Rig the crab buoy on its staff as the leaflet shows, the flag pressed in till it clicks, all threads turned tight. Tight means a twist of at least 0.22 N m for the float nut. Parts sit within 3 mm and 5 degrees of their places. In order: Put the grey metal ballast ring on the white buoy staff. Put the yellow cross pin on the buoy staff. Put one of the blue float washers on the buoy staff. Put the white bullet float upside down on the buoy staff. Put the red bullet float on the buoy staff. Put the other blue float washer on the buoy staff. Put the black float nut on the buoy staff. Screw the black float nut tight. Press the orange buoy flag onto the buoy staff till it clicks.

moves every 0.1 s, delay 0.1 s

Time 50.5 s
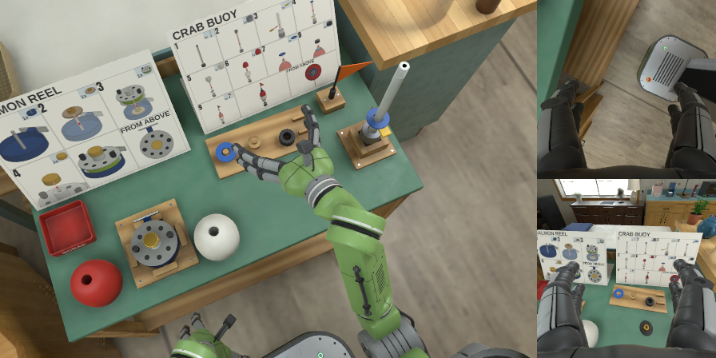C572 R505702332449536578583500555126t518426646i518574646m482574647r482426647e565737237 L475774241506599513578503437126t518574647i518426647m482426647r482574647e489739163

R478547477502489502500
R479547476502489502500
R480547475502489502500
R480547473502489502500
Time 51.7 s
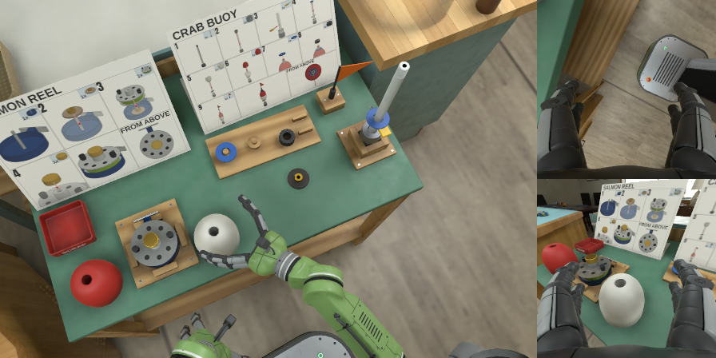C572 R480757300418526551552500585126t518426646i518574646m482574647r482426647e584747212 L475774241506599513578504437126t518574647i518426647m482426647r482574647e489739163

hold
hold
R500499499
hold
hold
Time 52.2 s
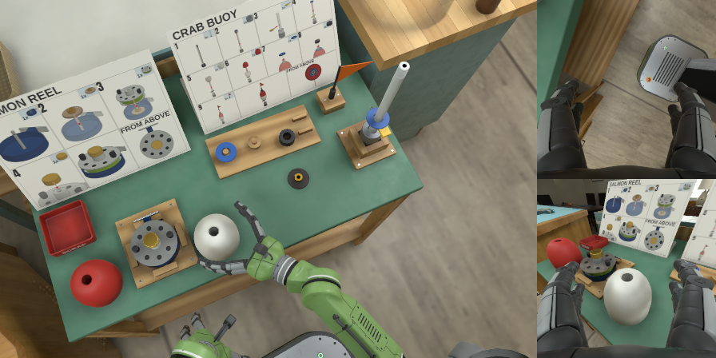C572 R480757299417526550552500585126t518426646i518574646m482574647r482426647e584747212 L475774241506599513578504437126t518574647i518426647m482426647r482574647e489739163

R495511503500499500500
R491523506
R488530508
R488531507
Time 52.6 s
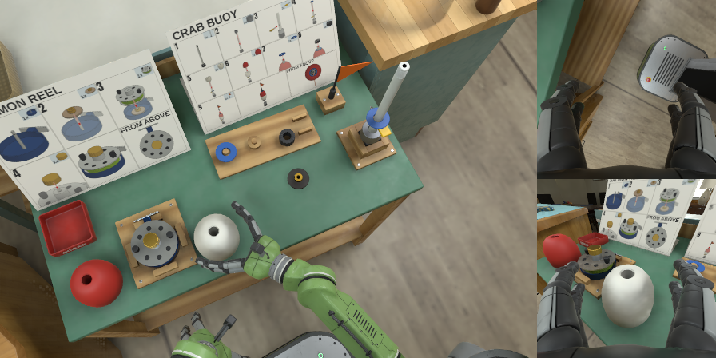C572 R476767302417526549551500586126t518426646i518574646m482574647r482426647e582749215 L475774241506599513578504438126t518574647i518426647m482426647r482574647e489739163

R489530507
R491527505
R495522503
R498517501
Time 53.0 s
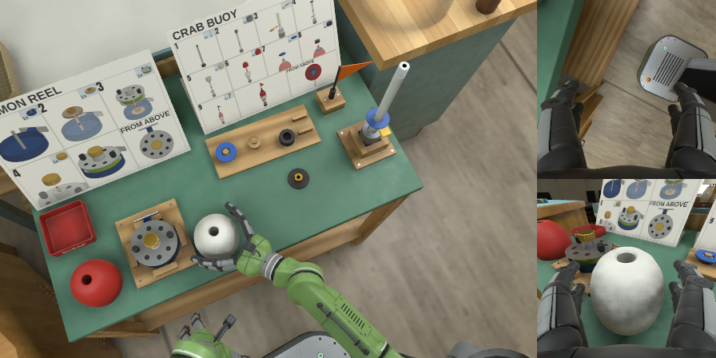C572 R472776304417526549551500586126t518426646i518574646m482574647r482426647e579751219 L475774241506599513578504437126t518574647i518426647m482426647r482574647e489739163

R500510500
hold
hold
hold
hold
